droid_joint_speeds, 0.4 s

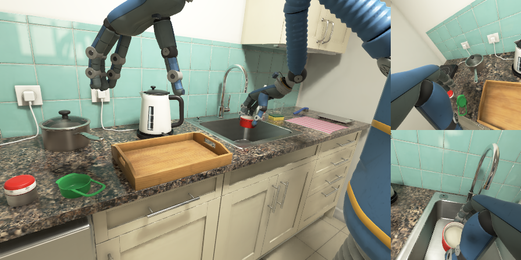R joints 131 4 -46 139 -33 51 72, 468 -593 89, 29 20 -94, 55 -84 -1, 79, tips 26 22 198, 37 127 200, 6 126 200, -22 120 194. L joints 131 14 51 87 97 52 -111, 787 46 311, 0 0 -100, -100 0 0, 154, tips 26 17 196, 37 -167 199, 7 -168 200, -22 -169 194. Torso joints 343. Camera 560 548 380, 16 -93 -32, -98 -19 7

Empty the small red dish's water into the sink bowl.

[-0.02, 0.02, -0.01, 0.00, 0.06, 0.00, 0.00, 0.58, 0.000, 0.000, 0.000, 0.000, 0.000, 0.000, 0.000, 0.000, 0.000, 0.000, 0.000, 0.000, 0.00, 0.00, 0.00, 0.00, 0.00, 0.00, 0.00, 0.00, 0.000, 0.000, 0.000, 0.000, 0.000, 0.000, 0.000, 0.000, 0.000, 0.000, 0.000, 0.000, 0.000]
